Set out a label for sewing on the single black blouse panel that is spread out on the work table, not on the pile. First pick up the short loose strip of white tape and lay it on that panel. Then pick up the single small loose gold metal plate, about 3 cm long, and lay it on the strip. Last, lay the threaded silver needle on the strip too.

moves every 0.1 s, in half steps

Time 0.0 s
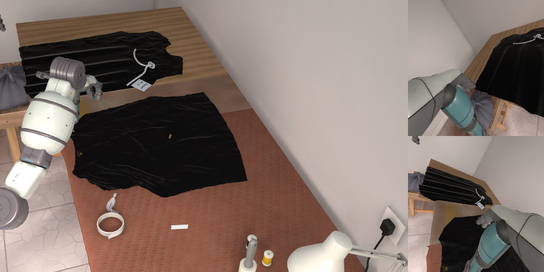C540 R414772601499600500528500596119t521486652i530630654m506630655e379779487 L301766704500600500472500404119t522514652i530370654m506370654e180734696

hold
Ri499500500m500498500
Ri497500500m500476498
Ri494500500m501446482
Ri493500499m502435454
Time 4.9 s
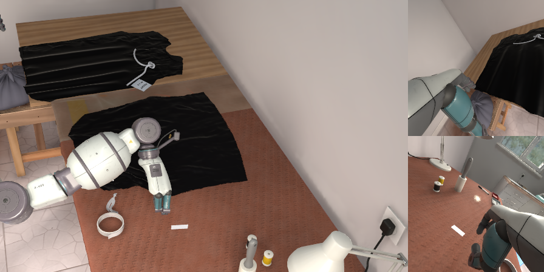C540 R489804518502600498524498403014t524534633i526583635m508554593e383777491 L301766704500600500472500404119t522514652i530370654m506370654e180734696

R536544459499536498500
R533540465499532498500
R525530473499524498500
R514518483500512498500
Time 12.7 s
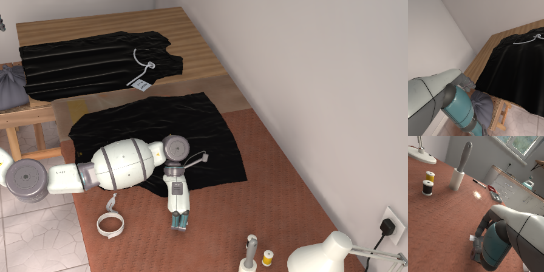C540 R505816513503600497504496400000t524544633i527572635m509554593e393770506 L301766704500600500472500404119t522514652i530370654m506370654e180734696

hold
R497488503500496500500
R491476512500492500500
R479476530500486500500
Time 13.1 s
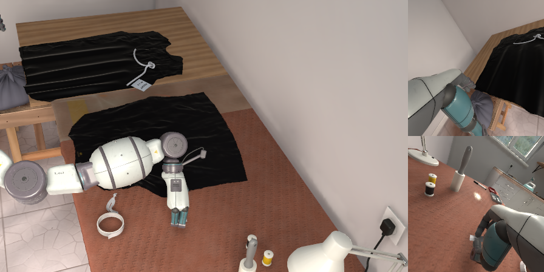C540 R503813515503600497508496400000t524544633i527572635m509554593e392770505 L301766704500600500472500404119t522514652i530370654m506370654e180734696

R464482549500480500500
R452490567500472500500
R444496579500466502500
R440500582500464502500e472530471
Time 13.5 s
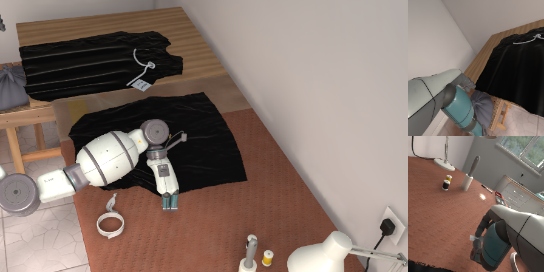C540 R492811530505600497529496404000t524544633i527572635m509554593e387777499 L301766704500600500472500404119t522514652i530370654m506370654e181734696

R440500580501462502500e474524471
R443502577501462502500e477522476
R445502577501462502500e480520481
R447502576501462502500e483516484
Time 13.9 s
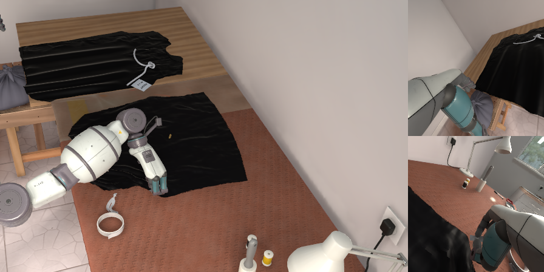C540 R480811546505600498554495416000t524544633i527572635m509554593e381782493 L301766704500600500472500404119t522514652i530370654m506370654e180734696

R448502574501462502500e485512484
R448502574501460502500
R446500574501460502500
R446502574501462502500
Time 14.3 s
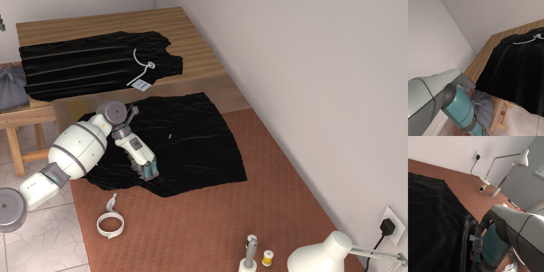C540 R468811562505600499576496435000t524544633i527572635m509554593e378784490 L301766704500600500472500404119t522514652i530370654m506370654e181734696

R447502576501462502500
R447502578501462502500e497500495
R445500577501462502500e499496496
R442500581501460502500e502496499
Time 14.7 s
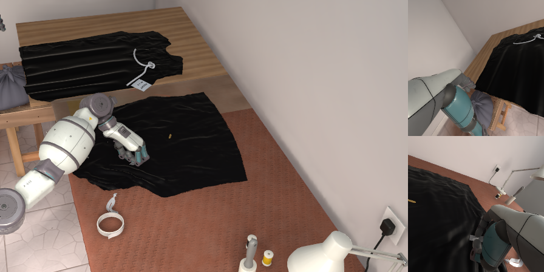C540 R457811578504600500591496458000t524544633i527572635m509554593e378784489 L301766704500600500472500404119t522514652i530370654m506370654e181734696

R440502582501462502500e505496503
R444510579502466500500e505496505
R451518571502470500500
R466528550501476502500
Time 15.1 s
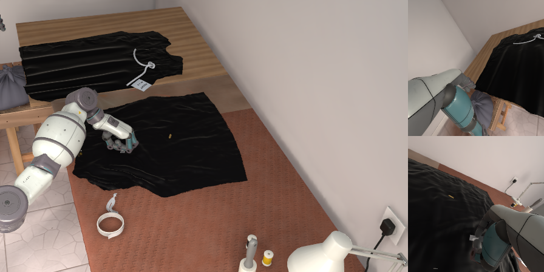C540 R446813592504600501598496479000t524544633i527572635m509554593e379783490 L301766704500600500472500404119t522514652i530370654m506370654e181734696

R481532530501484502500
R491532514502488500500
R497526503502492500500
R500514500
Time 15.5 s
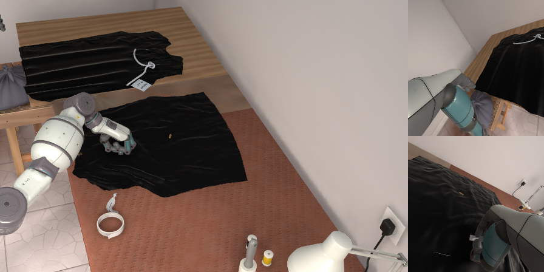C540 R443819596503600502599497489000t524544633i527572635m509554593e378785490 L301766704500600500472500404119t522514652i530370654m506370654e180734696

R500504500
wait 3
Rt500498500i499502500
R498502501t500494500i499506500
R494502501t500491500i499509500
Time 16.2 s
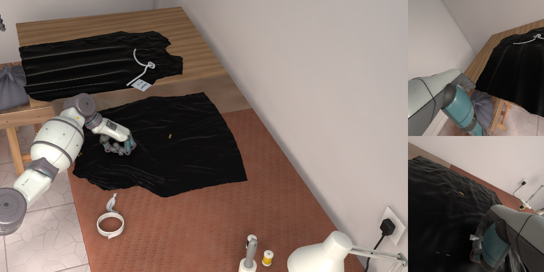C540 R443820596503600502599497489002t524542633i527575635m509554593e377785489 L301766704500600500472500404119t522514652i530370654m506370654e180734696

R494500501
R496500501
hold
hold
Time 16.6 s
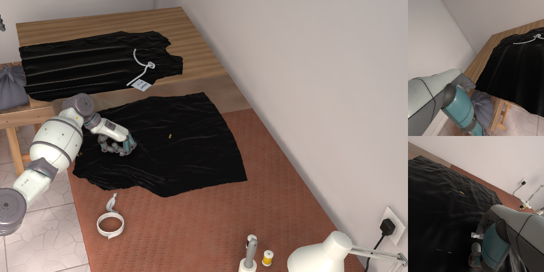C540 R442820596503600502599497489012t524535633i526582635m509554593e377785489 L301766704500600500472500404119t522514652i530370654m506370654e180734696

hold
R500500500
R500504500
R500508500
R500510500
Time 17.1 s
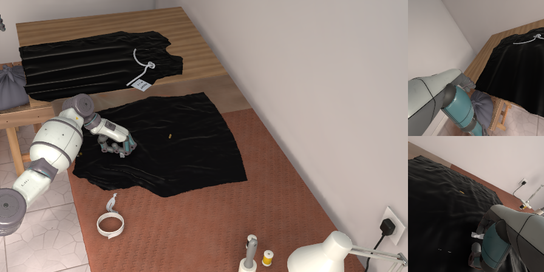C540 R442820596503600502599497489012t524535632i526582635m509554593e377786489 L301766704500600500472500404119t522514652i530370654m506370654e180734696

R500500500
Rt500499501
hold
hold
hold
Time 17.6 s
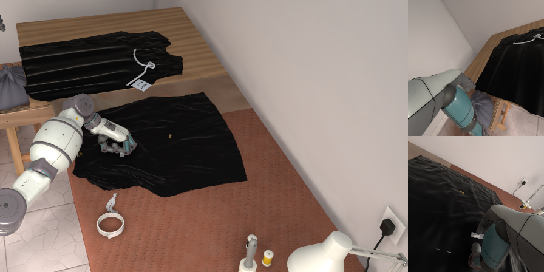C540 R442820596503600502599497489013t524535633i526582635m509554593e377786489 L301766704500600500472500404119t522514652i530370654m506370654e180734696

hold
R500492500t500497501i499503500
R500482500t500492501i499506500
R500474500t500490500i499509500
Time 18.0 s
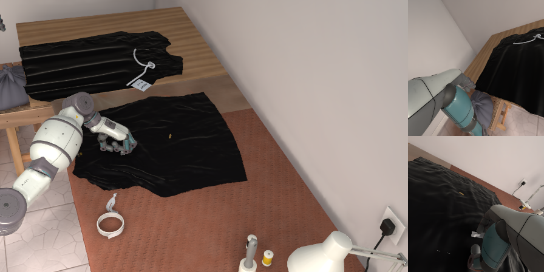C540 R442818596503600502599497489020t524529634i525586635m509554593e377785490 L301766704500600500472500404119t522514652i530370654m506370654e180734696

R500472500t499490504i498510504
R500474500t498491509i498509509
R500480500t496491514i497507512
R498488500502500500500t499492514i498510515
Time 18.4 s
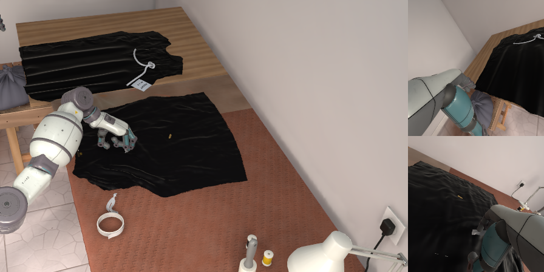C540 R442813596504600502599497489039t521516646i522599647m509554593e378784490 L301766704500600500472500404119t522514652i530370654m506370654e180734696

R494492499503500503500t500490510i499508510
R488492497507500504500t502489505i500510505
R486490497511500505500t501490501i500510500
R484488496513500505500t500490500i500512500
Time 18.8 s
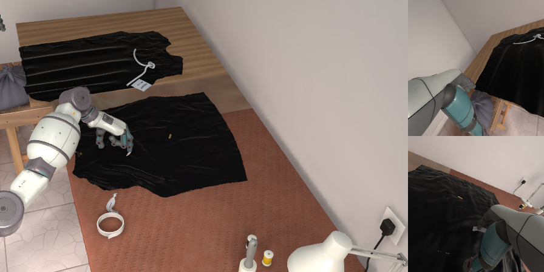C540 R439811596501600509599500489059t522504653i521613655m509554593e376787489 L301766704500600500472500404119t522514652i530370654m506370654e180734696

R482488498515500506500t500488500i500511500
R482490498515500506500t499488500i500510500
R482492498515500506500t499489498i500509498e476522488
R482492498515500506500t500493498
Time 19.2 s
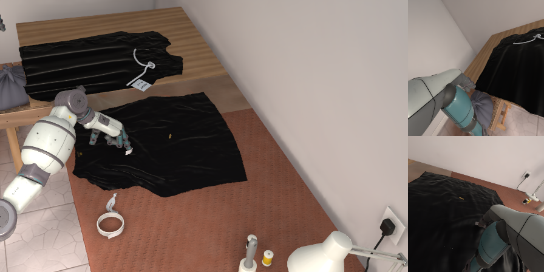C540 R435808596497598520599506489080t521489653i521626654m509554593e371793487 L301766704500600500472500404119t522514652i530370654m506370654e180734696

R481496495515500506500t500496499
R478498497515498506500
R478500497515498506500
R480500497513500505500
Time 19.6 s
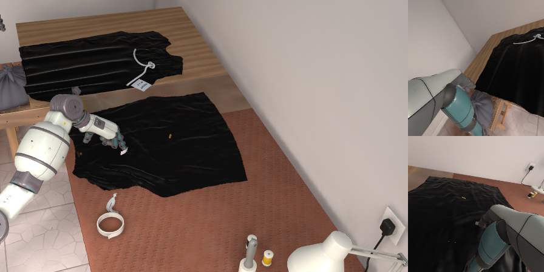C540 R430808596493595531599511491084t521486652i521626654m509554593e364799485 L301766704500600500472500404119t522514652i530370654m506370654e180734696

R482502498511500505500
R488502499507500504500
R492502498503500503500
R496502499
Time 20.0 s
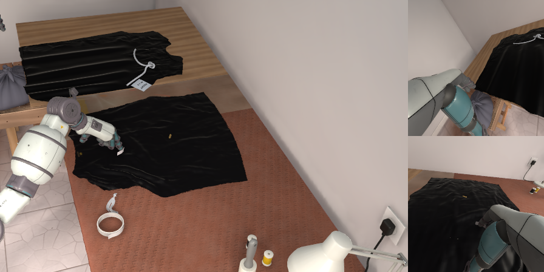C540 R428808596490593535599513491084t521486652i521626654m509554593e361802484 L301766704500600500472500404119t522514652i530370654m506370654e180734696

R498502500
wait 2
R496506501502500500500
R493512503
R489512502
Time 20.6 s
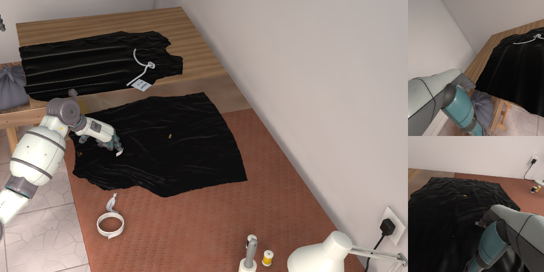C540 R427809596490593536599514491084t521486652i521626654m509554593e359803484 L301766704500600500472500404119t522514652i530370654m506370654e180734696

R487510501
R485510501
R485510501
R487508501
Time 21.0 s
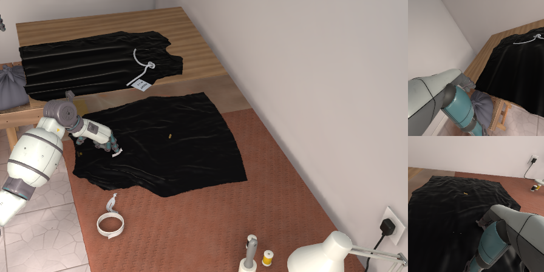C540 R424811596490593536599514491084t521486652i521626654m509554593e357805483 L301766704500600500472500404119t522514652i530370654m506370654e180734696

R487504501
R491502502
hold
hold
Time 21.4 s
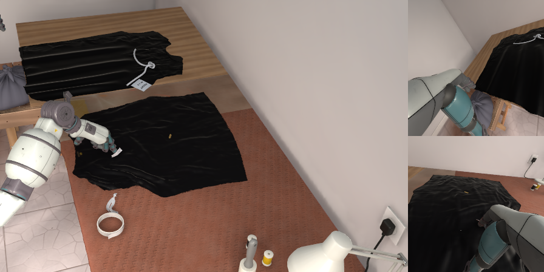C540 R422812596490593536599514491084t521486652i521626654m509554593e357805483 L301766704500600500472500404119t522514652i530370654m506370654e180734696

hold
R498498500503500507500
R496496499503498513500
R497492497504498519500
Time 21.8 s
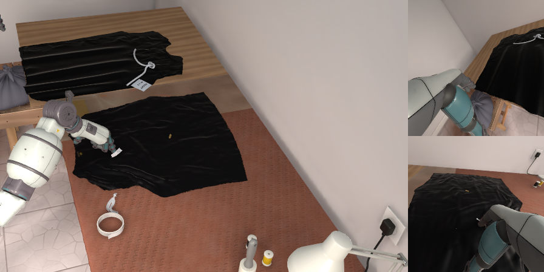C540 R421811596484592537598520493084t521486652i521626654m509554593e357806484 L301766704500600500472500404119t522514652i530370654m506370654e180734696

R499490498505496524500
R499488498506496526500e516494512
R499488496506496526500e518494512
R499488496506496526500e515496514
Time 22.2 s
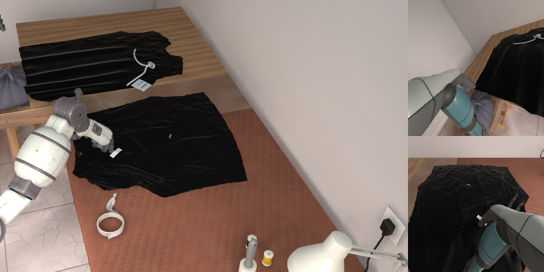C540 R420809596468586540593536496084t521486652i521626654m509554593e360805486 L301766704500600500472500404119t522514652i530370654m506370654e180734696

R500490498505496524500
R500492500503496513500
R500498498
hold
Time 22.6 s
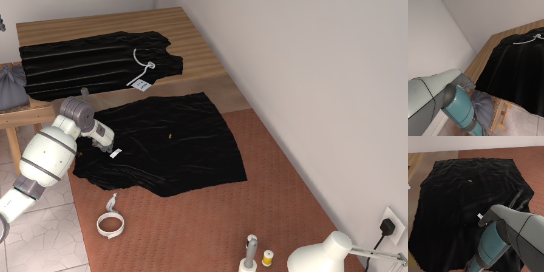C540 R420807596458581541589546499084t521486652i521626654m509554593e362805488 L301766704500600500472500404119t522514652i530370654m506370654e180734696

R500500500
Rt500502501i500498501
R500496500t500505501i500495501
R502490500t500508502i500491501
R507488504t500510501i500490500
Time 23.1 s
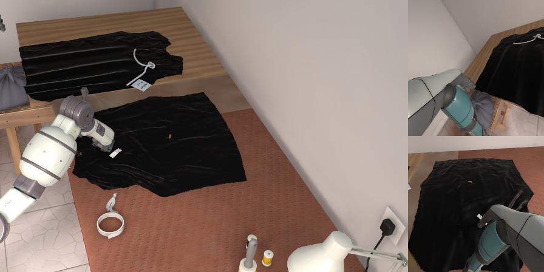C540 R420806596458581541589546499076t521490653i521620655m509554593e362804488 L301766704500600500472500404119t522514652i530370654m506370654e180734696

R513488505500502500500t500511501i500490500
R523492507499502498500t500508500i500491500
R532494512495502495500i500490499
R541496516493502494500t500502498i500490493
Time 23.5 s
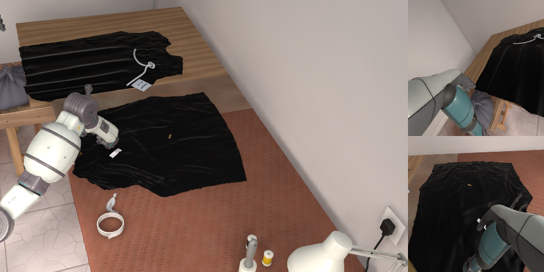C540 R425805597460583540590544498058t521502654i521607655m509554593e366801490 L301766704500600500472500404119t522514652i530370654m506370654e180734696

R547496517494502492500t500505499i502490487
R553498519492504490500t500508500i503491484
R555498519488504489500t500509498i503492488
R557498521488504489500t501510492i502491494
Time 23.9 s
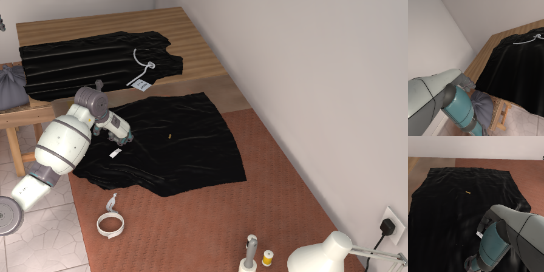C540 R435804600465586536592540494045t521508653i524594639m509554593e374794494 L301766704500600500472500404119t522514652i530370654m506370654e180734696

R557498521489504487500t502511484i501491498
R557498521489504485500t502510483i501490500
R557498521489504487500t501509488i501490500
R557498521489504487500t501509495i501495500
